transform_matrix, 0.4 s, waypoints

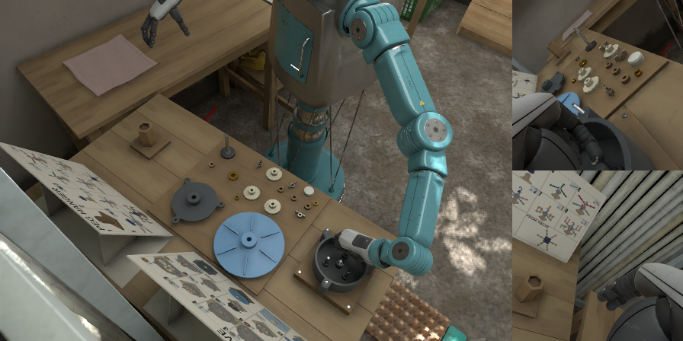R 476 -158 311, 0 0 -100, 100 0 0, 96, tips 15 -12 123, 21 106 124, 4 106 125. L 310 598 66, 2 -8 -100, -41 91 -8, 0, tips 18 -35 106, 19 -54 108, 7 -44 66. Camera 709 821 973, -28 -51 -81, -88 48 1
right matrix: 0.000 1.000 0.000 0.476 1.000 0.000 0.000 -0.158 0.000 0.000 -1.000 0.311; gripper: 0.096; thumb: 0.015 -0.012 0.123; index: 0.021 0.106 0.124; middle: 0.004 0.106 0.125
left matrix: -0.912 -0.411 0.021 0.310 -0.411 0.908 -0.079 0.598 0.014 -0.081 -0.997 0.066; gripper: 0.000; thumb: 0.018 -0.035 0.106; index: 0.019 -0.054 0.108; middle: 0.007 -0.044 0.066

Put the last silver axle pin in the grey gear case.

right matrix: 0.002 1.000 0.000 0.475 1.000 -0.002 0.000 -0.159 0.000 0.000 -1.000 0.311
left matrix: -0.912 -0.411 0.021 0.310 -0.411 0.908 -0.079 0.598 0.014 -0.081 -0.997 0.071; gripper: 0.003; thumb: 0.017 -0.031 0.106; index: 0.019 -0.057 0.107; middle: 0.007 -0.044 0.067
